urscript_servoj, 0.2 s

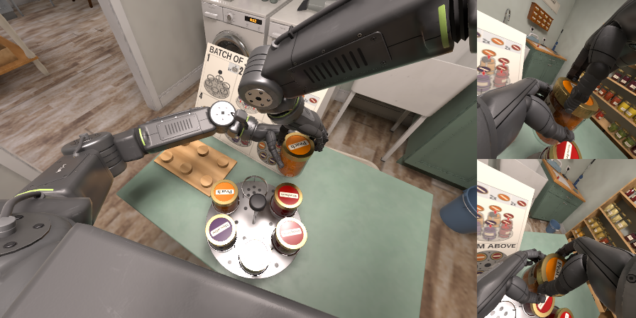R joints 132 -6 -128 101 112 -81 150, 446 -12 241, 0 1 -100, 43 -90 -1, 63, tips 17 4 106, 17 79 107, 4 81 105, -12 79 102, -23 79 90. L joints 48 41 -64 100 122 -41 10, 444 -16 190, -57 -75 -34, -79 61 0, 64, tips 12 1 105, 18 -75 105, 4 -76 105, -10 -75 102, -23 -73 92. Torso joints 789. Base. Camera 123 23 598, 54 17 -82, 30 -95 0
servoj([2.3014, -0.0990, -2.2386, 1.7711, 1.9557, -1.4091, 2.6160]) # right
rq_move(56) # right
set_thumb([0.017, 0.004, 0.106]) # right
set_index([0.017, 0.079, 0.107]) # right
set_middle([0.004, 0.081, 0.105]) # right
set_ring([-0.012, 0.079, 0.102]) # right
set_little([-0.023, 0.079, 0.090]) # right
servoj([0.8459, 0.7079, -1.1087, 1.7506, 2.1307, -0.7069, 0.1811]) # left
rq_move(53) # left
set_thumb([0.012, 0.001, 0.105]) # left
set_index([0.018, -0.075, 0.105]) # left
set_middle([0.004, -0.076, 0.105]) # left
set_ring([-0.010, -0.075, 0.102]) # left
set_little([-0.023, -0.073, 0.092]) # left
set_torso([0.789])
set_base([0.000, 0.000, 0.0000])

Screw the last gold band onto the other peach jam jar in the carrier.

servoj([2.3022, -0.1011, -2.2380, 1.7690, 1.9611, -1.4146, 2.6203]) # right
rq_move(102) # right
set_thumb([0.015, 0.046, 0.097]) # right
set_index([0.015, 0.059, 0.108]) # right
set_middle([0.004, 0.065, 0.104]) # right
set_ring([-0.010, 0.071, 0.102]) # right
set_little([-0.023, 0.080, 0.090]) # right
servoj([0.8444, 0.7125, -1.1091, 1.7564, 2.1275, -0.6978, 0.1876]) # left
rq_move(90) # left
set_thumb([0.011, 0.002, 0.105]) # left
set_index([0.018, -0.076, 0.105]) # left
set_middle([0.004, -0.078, 0.105]) # left
set_ring([-0.010, -0.077, 0.102]) # left
set_little([-0.023, -0.074, 0.092]) # left
set_base([0.000, 0.000, 0.0001])
